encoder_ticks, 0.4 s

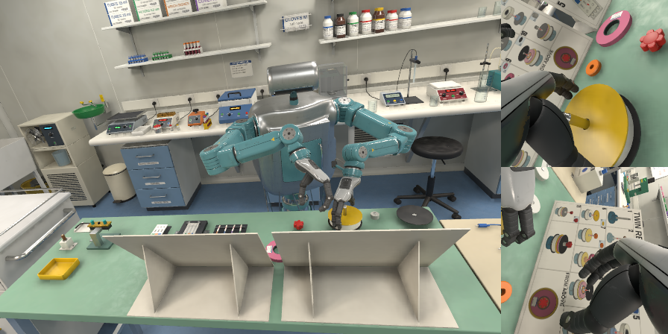R joints 103 36 -76 105 56 -82 19, 603 -151 192, 29 -37 -88, 78 62 0, 53, tips 15 13 124, 21 81 125, 4 81 125. L joints 86 23 -76 101 56 -67 24, 539 -6 62, 9 6 -99, -62 78 -1, 96, tips 16 26 115, 21 -120 115, 4 -120 117. Torso joints 226. Base. Camera 1305 -445 715, -88 15 -44, 24 96 -14
3220,2462,1183,3240,2682,1119,2266,53,15,13,124,21,81,125,4,81,125,3023,2311,1178,3199,2690,1284,2323,96,16,26,115,21,-120,115,4,-120,117,226,0,0,2048

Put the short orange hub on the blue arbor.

3180,2487,1176,3266,2656,1166,2260,54,15,12,124,21,80,125,4,81,125,3047,2322,1191,3210,2705,1258,2318,96,16,26,114,21,-120,115,4,-120,117,226,0,0,2048
